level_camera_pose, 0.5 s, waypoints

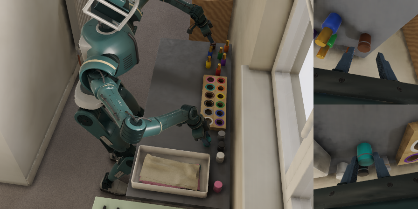R 234 1360 998, 47 88 -4, 10 -1 100, 34. L 314 1324 1701, 46 88 8, -16 -1 99, 50. Base. Camera 1399, 0 75 67, 100 0 0
R558840499547588496510499600034 L578831675546588508484499599050 B500500500

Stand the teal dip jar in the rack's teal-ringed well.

R558832500547588496509499600028
